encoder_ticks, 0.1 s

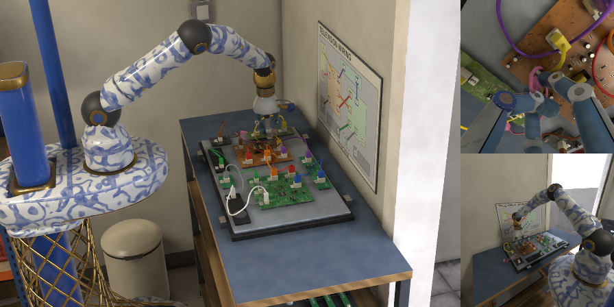R joints 12 51 38 88 -36 52 -157, 576 125 69, 2 2 -100, -97 -26 -3, 10, tips 0 18 121, 13 2 149, -6 -5 144. Torso joints 590. Base. Camera 104 -1693 1053, 16 86 -49, 97 -22 -6
2181,2631,2479,3052,1634,2635,261,10,0,18,121,13,2,149,-6,-5,144,590,0,0,2048

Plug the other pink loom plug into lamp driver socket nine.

2164,2634,2467,3052,1621,2632,275,0,0,17,122,-1,-1,143,3,-2,141,590,0,0,2048
